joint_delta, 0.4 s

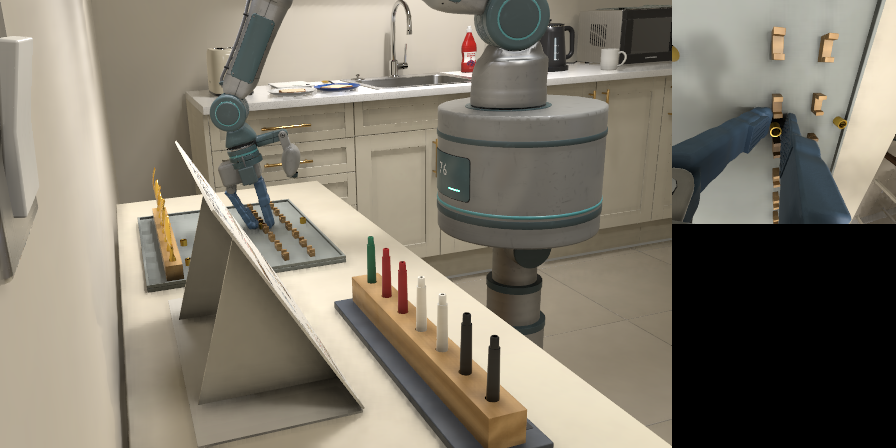R joints 17 61 94 0 39 -91, 527 -148 20, -22 6 -97, -94 25 23, 17. Torso joints 275. Base. Camera 785 1216 444, -28 -91 -30, -95 30 -4

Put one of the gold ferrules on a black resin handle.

R500500501500499500483 B500500500
